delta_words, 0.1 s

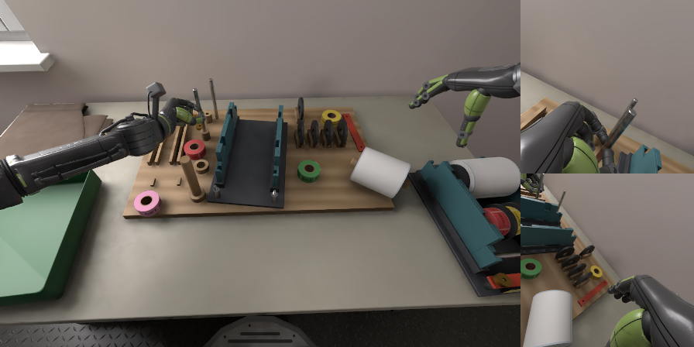R 354 324 389, -4 100 6, -43 -8 90, 96, tips 15 -12 123, 21 106 124, 4 106 126, -12 107 122, -28 105 102. L -158 436 559, 75 48 46, 53 0 -85, 0, tips 18 -35 106, 19 -55 108, 6 -45 63, -10 -42 56, -22 -42 51. Base. Head 0 52. Camera 546, 0 78 62, 100 0 0

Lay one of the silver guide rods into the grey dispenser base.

Rt500499500i500499500m500500500r500499500l500500499 L right 8 up 30 away 3 cw 1 tipleft 4t500495497i501508496m500500500r500499499l501500500 B500500500
